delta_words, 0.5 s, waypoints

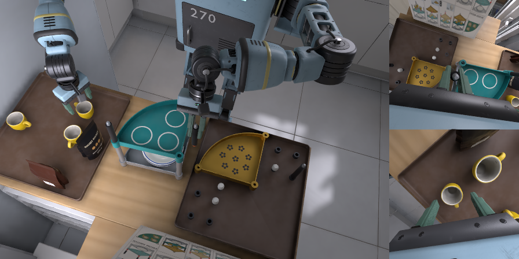R -367 961 614, 0 100 0, -61 1 -80, 76. L 40 761 400, -8 90 -42, -98 2 22, 17. Base. Camera 1931, 4 88 47, 100 -5 0

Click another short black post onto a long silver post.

R right 0 L left 44 near 24 cw 8 close 17 B500500500
